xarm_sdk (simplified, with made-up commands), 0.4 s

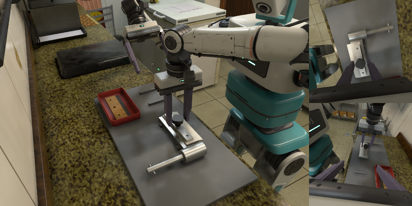R 437 -134 162, -9 74 -67, 99 11 -1, 128. L 443 86 75, 0 0 -100, 100 3 0, 48. Base. Camera 683 609 543, -25 -78 -58, -94 33 -5
right.set_servo_cartesian([436.7, -134.5, 161.5, -179.5, -48.1, 96.0])
right.set_gripper_position(848)
left.set_servo_cartesian([442.9, 86.2, 74.8, -180.0, 0.0, 91.8])
left.set_gripper_position(321)
base.move(0.0, 0.0, 0.0)

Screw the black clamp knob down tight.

right.set_servo_cartesian([436.7, -134.4, 161.5, -179.5, -48.1, 96.0])
left.set_servo_cartesian([442.9, 86.3, 75.1, -180.0, 0.0, 93.9])
left.set_gripper_position(56)
base.move(-0.1, 0.0, 0.0)
